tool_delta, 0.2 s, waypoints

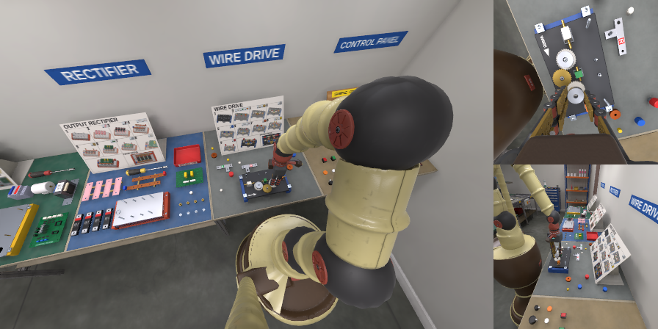R 143 771 370, 0 100 0, 4 0 100, 35. Base. Camera 1730, 0 86 51, 100 0 0

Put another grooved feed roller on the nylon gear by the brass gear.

R500501504500500500490 B500500500
